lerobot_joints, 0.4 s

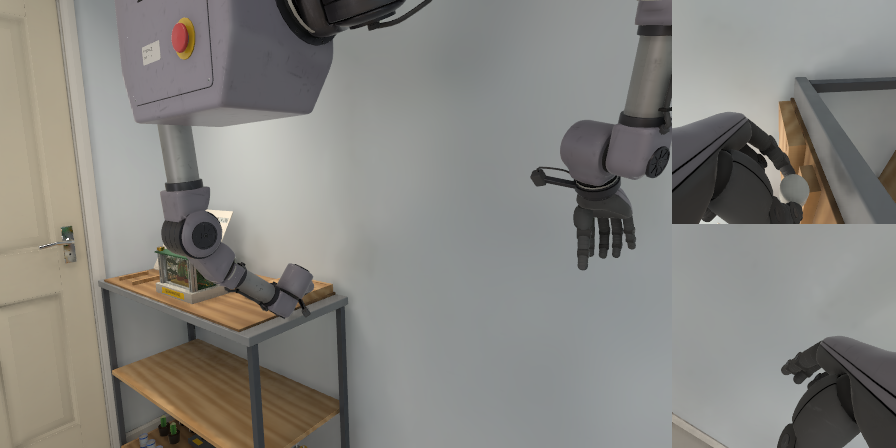R joints -65 130 103 -25 -22 154, 487 -386 268, 0 0 -100, 100 0 0, 96, tips 15 -12 123, 26 105 124, 5 106 125, -16 106 122, -40 102 103. L joints -2 1 55 -96 -43 61, 439 380 58, 5 82 -57, -99 -5 -15, 11, tips 14 -28 124, 22 -65 125, 5 -44 64, -12 -41 57, -27 -39 52. Torso joints 688. Base. Camera -376 -542 453, 74 66 -14, 66 -75 -4
{"right_j1.pos": -65.0, "right_j2.pos": 129.9, "right_j3.pos": 102.7, "right_j4.pos": -24.7, "right_j5.pos": -22.4, "right_j6.pos": 153.6, "right_grip.pos": 100, "right_thumb_x.pos": 15.0, "right_thumb_y.pos": -12.1, "right_thumb_z.pos": 123.1, "right_index_x.pos": 25.9, "right_index_y.pos": 105.4, "right_index_z.pos": 124.4, "right_middle_x.pos": 5.0, "right_middle_y.pos": 106.3, "right_middle_z.pos": 125.3, "right_ring_x.pos": -16.1, "right_ring_y.pos": 106.2, "right_ring_z.pos": 121.7, "right_little_x.pos": -39.7, "right_little_y.pos": 102.0, "right_little_z.pos": 103.2, "left_j1.pos": -2.0, "left_j2.pos": 0.9, "left_j3.pos": 55.4, "left_j4.pos": -96.3, "left_j5.pos": -43.0, "left_j6.pos": 61.2, "left_grip.pos": 11, "left_thumb_x.pos": 13.8, "left_thumb_y.pos": -28.4, "left_thumb_z.pos": 123.8, "left_index_x.pos": 22.1, "left_index_y.pos": -64.9, "left_index_z.pos": 125.2, "left_middle_x.pos": 5.0, "left_middle_y.pos": -43.6, "left_middle_z.pos": 63.9, "left_ring_x.pos": -11.6, "left_ring_y.pos": -41.2, "left_ring_z.pos": 56.6, "left_little_x.pos": -27.5, "left_little_y.pos": -38.8, "left_little_z.pos": 51.8, "t1.pos": 687.6, "forward.pos": 0.0, "left.pos": 0.0, "turn_left.pos": 0.0}

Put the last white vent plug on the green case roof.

{"right_j1.pos": -65.0, "right_j2.pos": 129.9, "right_j3.pos": 102.7, "right_j4.pos": -24.8, "right_j5.pos": -22.4, "right_j6.pos": 153.6, "right_grip.pos": 100, "right_thumb_x.pos": 15.0, "right_thumb_y.pos": -12.0, "right_thumb_z.pos": 123.1, "right_index_x.pos": 25.9, "right_index_y.pos": 105.4, "right_index_z.pos": 124.4, "right_middle_x.pos": 5.0, "right_middle_y.pos": 106.3, "right_middle_z.pos": 125.3, "right_ring_x.pos": -16.1, "right_ring_y.pos": 106.2, "right_ring_z.pos": 121.8, "right_little_x.pos": -39.7, "right_little_y.pos": 102.0, "right_little_z.pos": 103.2, "left_j1.pos": -6.2, "left_j2.pos": 3.4, "left_j3.pos": 67.2, "left_j4.pos": -70.6, "left_j5.pos": -35.2, "left_j6.pos": 46.7, "left_grip.pos": 0, "left_thumb_x.pos": 19.1, "left_thumb_y.pos": -47.8, "left_thumb_z.pos": 117.9, "left_index_x.pos": 20.1, "left_index_y.pos": -45.3, "left_index_z.pos": 118.1, "left_middle_x.pos": 5.0, "left_middle_y.pos": -44.1, "left_middle_z.pos": 63.3, "left_ring_x.pos": -11.6, "left_ring_y.pos": -42.6, "left_ring_z.pos": 55.8, "left_little_x.pos": -27.3, "left_little_y.pos": -39.2, "left_little_z.pos": 51.3, "t1.pos": 687.6, "forward.pos": -0.1, "left.pos": 0.1, "turn_left.pos": 0.0}
